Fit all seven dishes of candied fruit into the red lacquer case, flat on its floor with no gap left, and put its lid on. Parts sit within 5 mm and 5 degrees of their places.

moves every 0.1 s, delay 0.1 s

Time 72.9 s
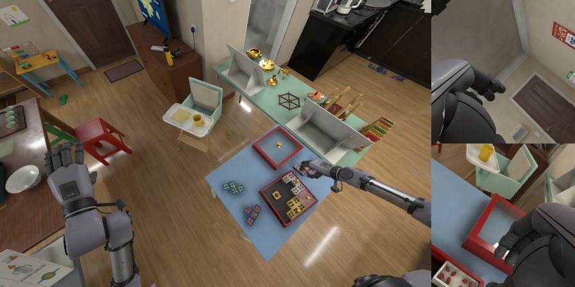C561 R624692312495600503444495583029t515525624i522569625m505569625r489540566l473538560e646588234 L400607295449546573506586449096t515512623i526395624m505394625r484394622l460398603e439654185

R500520501e500520501 L500520500e499521500
R500521500e500521501 L500521500e499521500
R500520500e500519501 L500520500e500521500
R500518500e501512506 L500518500e500521502
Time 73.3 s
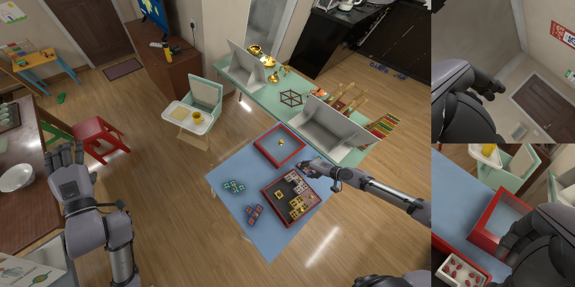C561 R621691307495600503445495583029t515525624i522569625m505569625r489540566l473538560e643587230 L396606292450546573505586449096t515512623i526395624m505394625r484394622l460398603e435654182

R500512500e501498517 L500512500e499519506
hold
hold
hold
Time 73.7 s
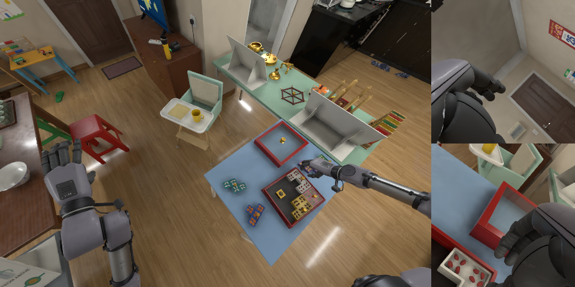C562 R622690307495600503445494583029t515525624i522569625m505569625r489540566l473538560e644582234 L397605291450546573505586449096t515512623i526395624m505394625r484394622l460398603e436654183

hold
hold
R505500507500503500500
R509500514500507500500
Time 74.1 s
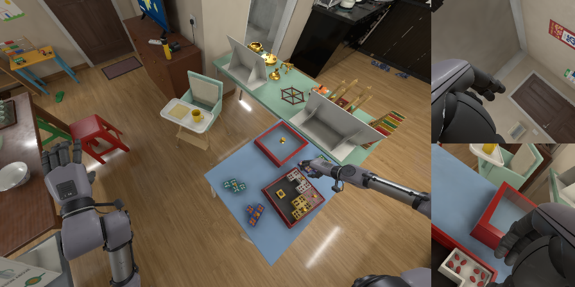C562 R623690308495600503446495584029t515525624i522569625m505569625r489540566l473538560e644584232 L397605291449546573505586449096t515512623i526395624m505394625r484394622l460398603e436655183

R516500522499512499500
R523500528499517499500
R530501532500521499500
R536501533500524499500
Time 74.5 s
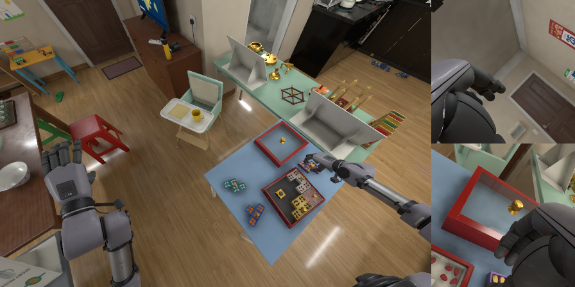C562 R632690319496600502466497594029t515525624i522569625m505569625r489540566l473538560e640601226 L397605291449546573505586449096t515512623i526395624m505394625r484394622l460398603e436655183

R541501529500526498500
R544500524499526498500
R548502517499526498500
R551503512499526498500
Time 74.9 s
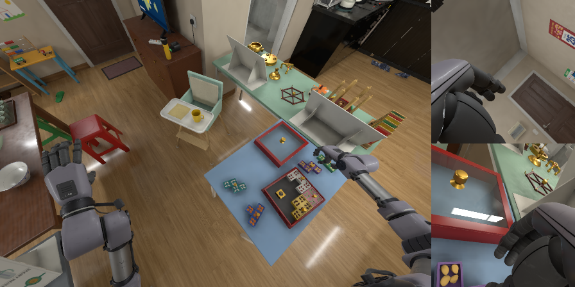C562 R650691329498600501502499600029t515525624i522569625m505569625r489540566l473538560e634614230 L397605291449546573505586449096t515512623i526395624m505394625r484394622l460398603e436655183

R552511506499525498500
R551521501499523499500
R539524497500518499500
R527521496500513499500
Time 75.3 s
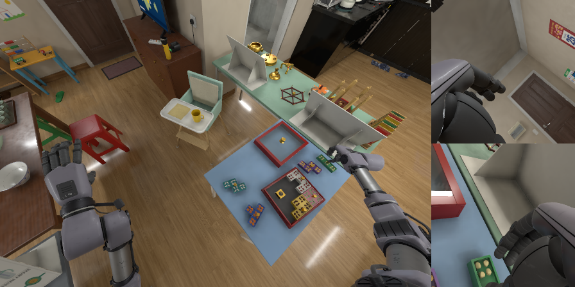C562 R669697330499600500533500594029t515525624i522569625m505569625r489540566l473538560e625621239 L397605291449546573505586449096t515512623i526395624m505394625r484394622l460398603e436655183

R515513497500507499500
R506505499
hold
hold
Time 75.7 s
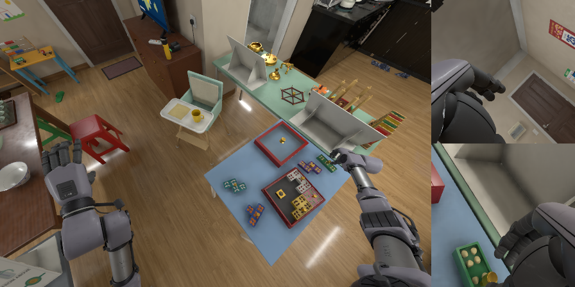C562 R673701329499600500539500592029t515525624i522569625m505569625r489540566l473538560e623623243 L397605291449546573505586449096t515512623i526395624m505394625r484394622l460398603e436655183

R501505499500500499500t500501500m500499500
R501510499t500505500i500497500m500496500
R501514499i500496500m500495500
R500515500t500505500m500495500
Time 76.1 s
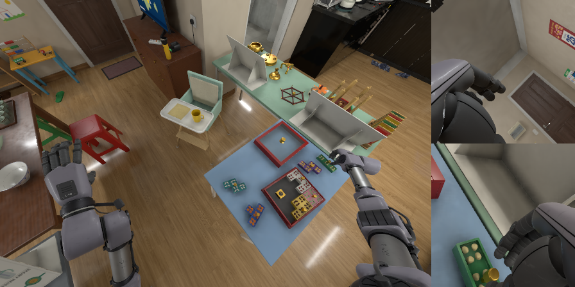C562 R674704328500600500539500592023t515528624i522567625m505566625r489540566l473538560e620624245 L397605291449546573505586449096t515512623i526395624m505394625r484394622l460398603e436655183

R500510500t500505500i500496500m500495500
Ri500496500m500495500
Rt500504500i500496500m500495500
Rt500505500i500496500m500495500
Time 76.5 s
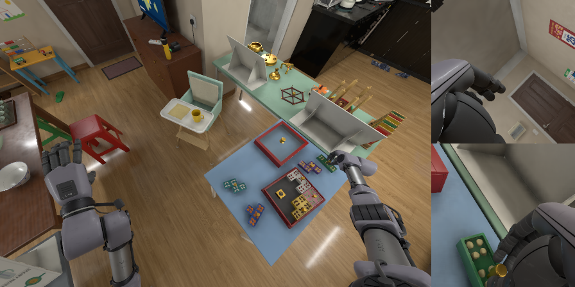C562 R674707328500600500539500592013t515533625i522562625m505560626r489540566l473538560e619625248 L397605291449546573505586449096t515512623i526395624m505394625r484394622l460398603e436655183

Rt499500500i500496500m500495500
Rt500499500i500496501m500497500
Ri500497500m500500499
Rt501513497i500497499m500496498r500500499l500500499
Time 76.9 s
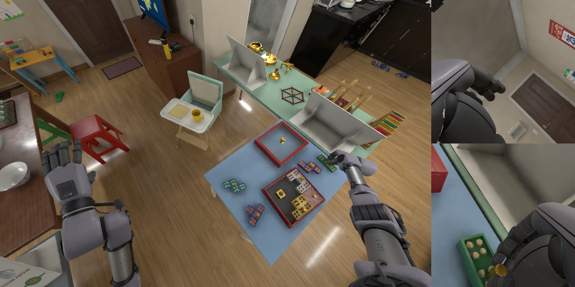C562 R674707329500600500539500592011t515532625i521558626m505557626r489540566l473538560e619625248 L397605291449546573505586449096t515512623i526395624m505394625r484394622l460398603e436655183

Rt502523492i500494496m500491495r500500497l500500497
Rt502523492i499493497
Rt502519493i499491497m500490496r500500497
Rr500500497l500500498
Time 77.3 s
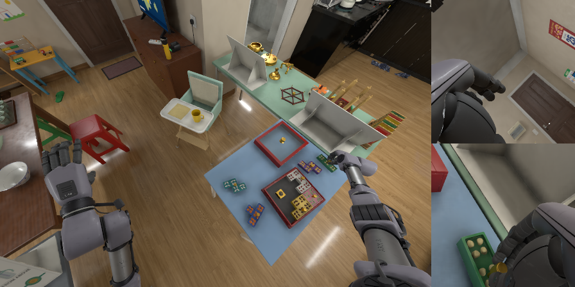C562 R674707328500600500539500592007t515536624i522559625m505557625r489540563l473538557e619625248 L397605291449546573505586449096t515512623i526395624m505394625r484394622l460398603e436655183

Rl500500498
R500499500r500500497l500500498
R500492500r500501497l500500498
R499483500499501500500
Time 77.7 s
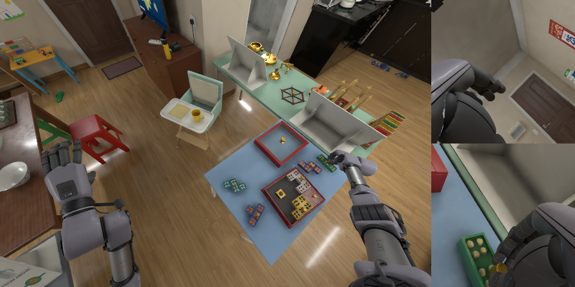C562 R673706328500600500539500592007t515536624i521559625m505557626r489540559l473538555e619625246 L397605291449546573505586449096t515512623i526395624m505394625r484394622l460398603e436655183

R495470497r500501497l500501498
R488461493t502519493i499490496m500490495r500501498l500501498
R473466484501500500500t502521492i499489496m500489494r500501498
R458476477501500500500t502524490i499488495m500487493r500501499l500501498
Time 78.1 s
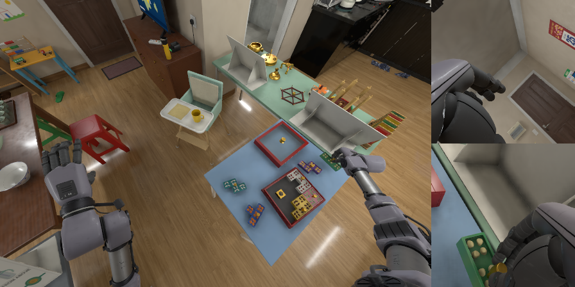C562 R668692325502600500540499592007t515536624i521559625m505557626r488542557l473539552e632616230 L397605291450546573505586449096t515512623i526395624m505394625r484394622l460398603e436654182

R447489471t503525489i499488495r500501499
R442496469l500501499
R443500469t503525490
R442501468
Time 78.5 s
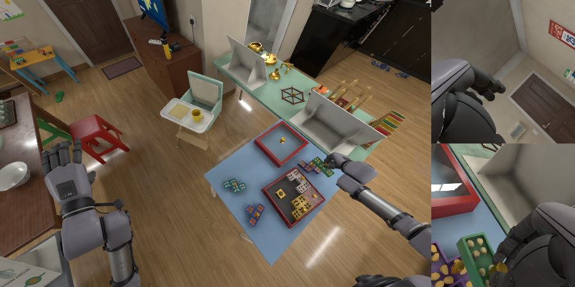C562 R645689313502600500540499592006t515536624i521559625m505557625r488543556l472540551e641600219 L397605291450546573505586449096t515512623i526395624m505394625r484394622l460398603e436654183

R445501469
R445500469500500501500
R444500469
R444501468500500501500
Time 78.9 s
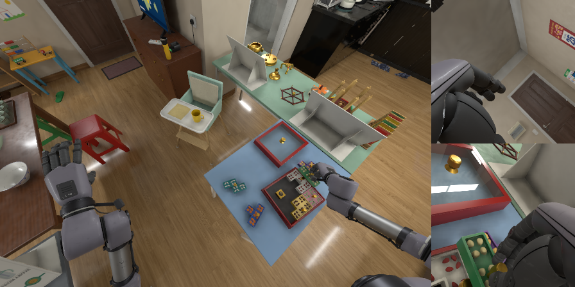C562 R622689300502600501540498592006t515536624i521559625m505557625r488543556l472540551e640602210 L397605291449546573505586449096t515512623i526395624m505394625r484394622l460398603e436655183

R444501469
R445500470
R444500469500500500500
R447501470
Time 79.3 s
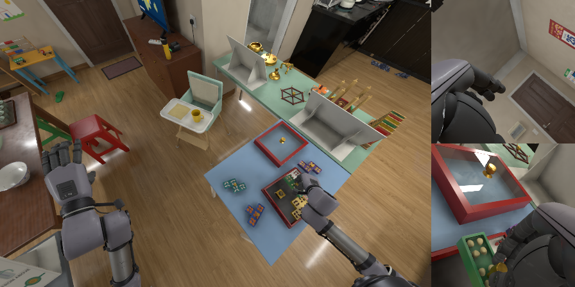C562 R599689287502600501540498592006t515536624i521559625m505557625r488543556l472540551e618628188 L397605291449546573505586449096t515512623i526395624m505394625r484394622l460398603e436655183

R452506473500501501500
R460512479
R475515487
R489515494
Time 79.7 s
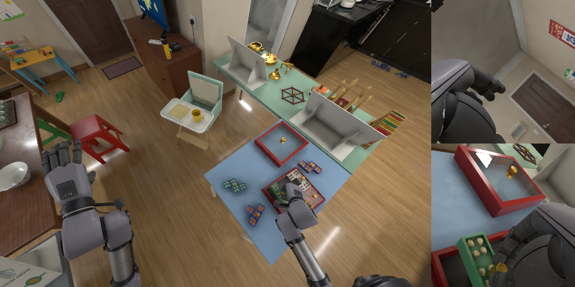C562 R582693278501600501541498591006t515536624i521559625m505557625r488543556l472540551e586641174 L397605291449546573505586449096t515512623i526395624m505394625r484394622l460398603e436655183

R498509498
R500503499
hold
hold
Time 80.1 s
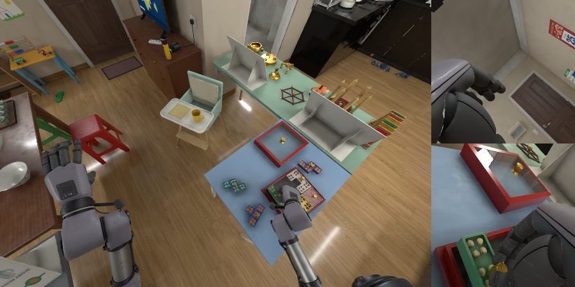C562 R581696277501600501541498591006t515536624i521559625m505557625r488543556l472540551e583642173 L397605291449546573505586449096t515512623i526395624m505394625r484394622l460398603e436655183

R500500500
R500502500500499499500
R499505500500499497500
R499505499500499497500
R499503499
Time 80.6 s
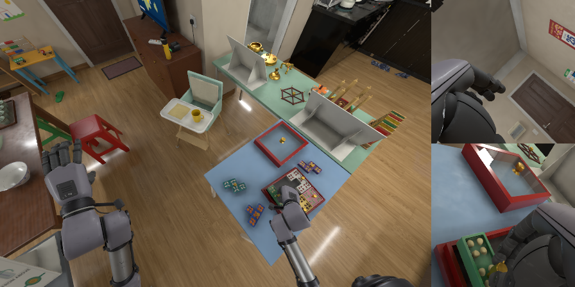C562 R581697277504600501540497592006t515536624i521559625m505557625r488543556l472540551e581642173 L397605291449546573505586449096t515512623i526395624m505394625r484394622l460398603e436655183

R501502500
R501504500
R500504500
R499503500
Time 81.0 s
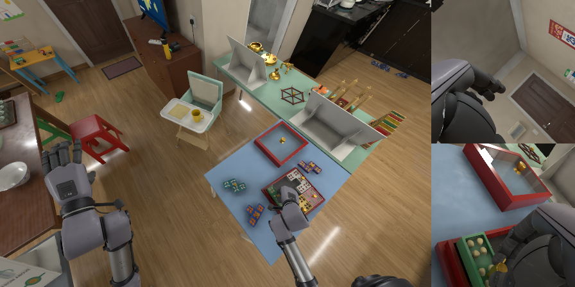C562 R581699277504600501540497592006t515536624i521559625m505557625r488543556l472540551e581642173 L397605291449546573505586449096t515512623i526395624m505394625r484394622l460398603e436655183

R498502500
R499504500
R500505500
R500505501
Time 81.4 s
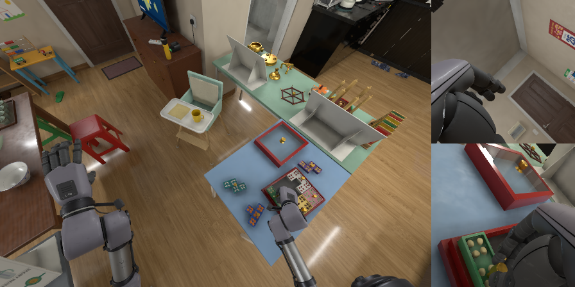C562 R581700277504600501540497592006t515536624i521559625m505557625r488543556l472540551e580643173 L397605291449546573505586449096t515512623i526395624m505394625r484394622l460398603e436655183

R500505501
R499506500
R500506500
R500505501
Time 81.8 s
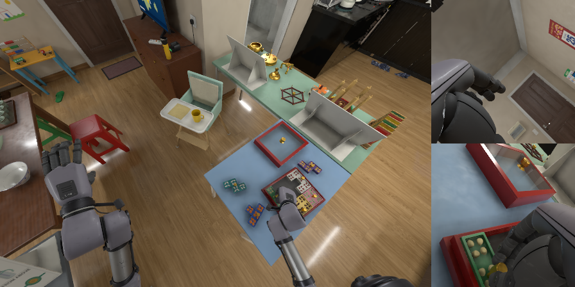C562 R581703277504600501540497592006t515536624i521559625m505557625r488543556l472540551e579643174 L397605291449546573505586449096t515512623i526395624m505394625r484394622l460398603e436655183

R499505501
R498505501
R500499501
R500497501500500500500
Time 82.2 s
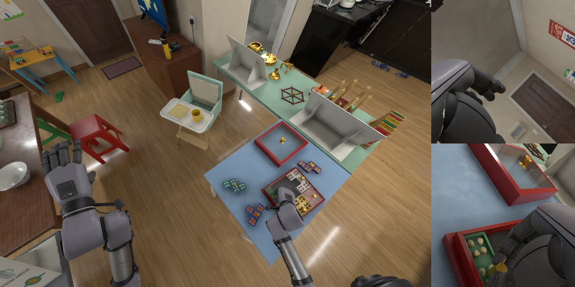C562 R581704277504600501540497592006t515536624i521558625m505556625r488543556l472540551e579643174 L397605291449546573505586449096t515512623i526395624m505394625r484394622l460398603e436655183

hold
hold
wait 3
R500501500
R500503500501500500500
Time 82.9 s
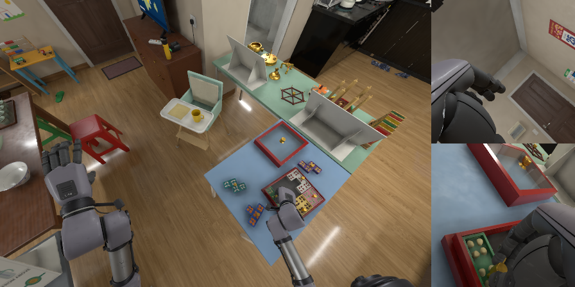C562 R581704277504600501540497592006t515536624i521558625m505557625r488543556l472540551e579643174 L397605291449546573505586449096t515512623i526395624m505394625r484394622l460398603e436655183

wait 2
Rt502524490i499487495
hold
R500501500t502521492i499489496m500489495
Rt501509497i500495498m500495498
Rt500499500i500501500m500501500
hold
R500499500i500501500m500501500
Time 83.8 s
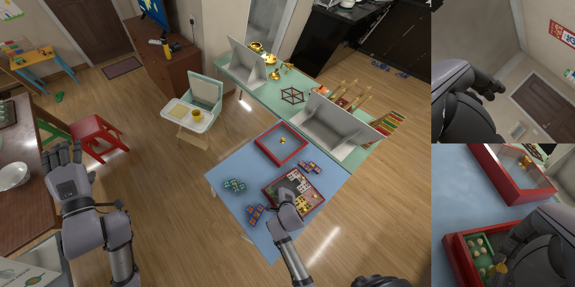C562 R581705277504600502540496592010t515534625i522560625m505558626r488543556l472540551e579643174 L397605291449546573505586449096t515512623i526395624m505394625r484394622l460398603e436655183

R500494500t500499500i500501500m500501500
R499487501t500498500i500502500m500502500
R496482502500498500500t500494500i501506500m500507500r500499502l500499502
R492481503500494500500t500492499i501509500m500511499r500499505l500499504
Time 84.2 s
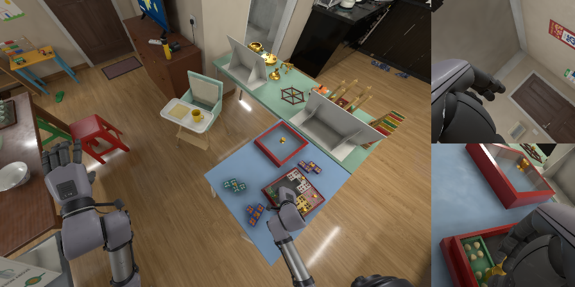C562 R580700277504600502539496592015t515532625i522563625m505561626r488543556l472540551e579643173 L397605291449546573505586449096t515512623i526395624m505394625r484394622l460398603e436655183

R483487505500487500500t500493500m500509500r500499505l501498505
R473494508499480500500i500504500r500499505l500498505
R464499511499474501500i500500501m500501500r500499505l500499504
R461500513499472501500i500499500r500499505l500500503
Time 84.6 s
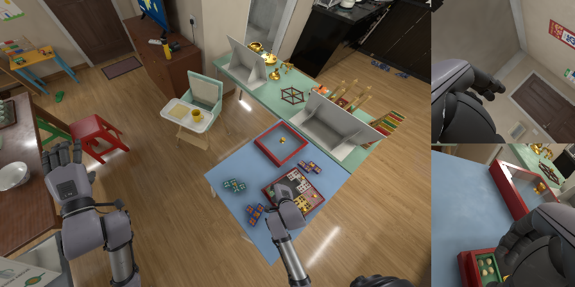C562 R570697281503600502513497599030t515525625i523570625m505569626r489541562l473537557e573645175 L397605291449546573505586449096t515512623i526395624m505394625r484394622l460398603e436655183

R461500514499471501500l500500502
R460500514499470501500
R459500513499469502500
R459500513499470502500
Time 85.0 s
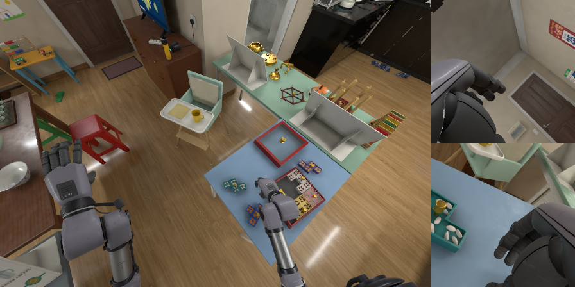C562 R553697286502600502470498596029t515525625i522569625m505569625r489541566l473537559e564650182 L397605291449546573505586449096t515512623i526395624m505394625r484394622l460398603e436655183

R459500513498470501500
R459500514498469501500
R461503513498471501500
R464506512499473500500
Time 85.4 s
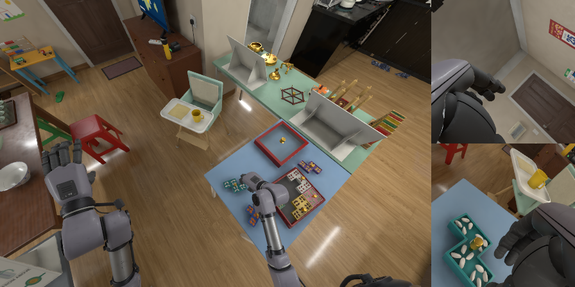C562 R536697292501600501433500574029t515525625i522569625m505569625r489541566l473537559e556654195 L397605291449546573505586449096t515512623i526395624m505394625r484394622l460398603e436655183

R471509509499479500500
R482510506499486501500
R492507502499493501500
hold
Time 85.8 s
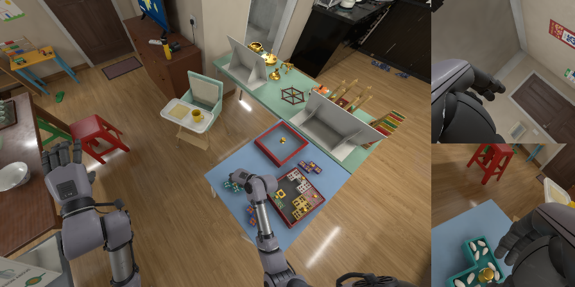C561 R527701297500600500418500558029t515525625i522569625m505569625r489541566l473537559e550655206 L396606295450546573505586449096t515512623i526395624m505394625r484394622l460398603e434655186

hold
hold
R499505499t500502500m500499500
R498510499t500505500i500496500m500496500
